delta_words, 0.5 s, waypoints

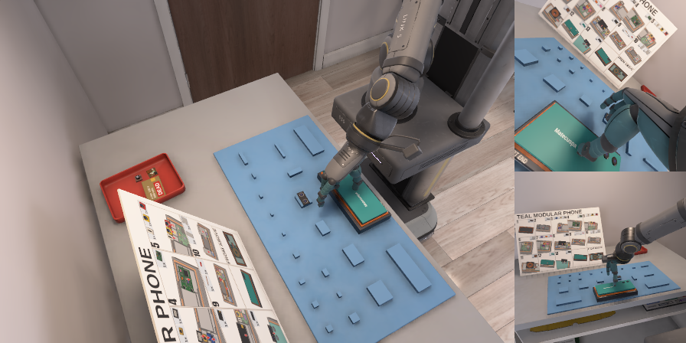R 135 621 386, 6 99 -11, -90 0 -44, 48, tips 12 -2 103, 13 80 104, 5 37 62. Base. Camera 1490, -3 81 59, 100 4 0

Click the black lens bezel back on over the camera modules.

R left 39 up 12 away 8 tipaway 0 close 20t501514487i500485488m500500500 B500500500
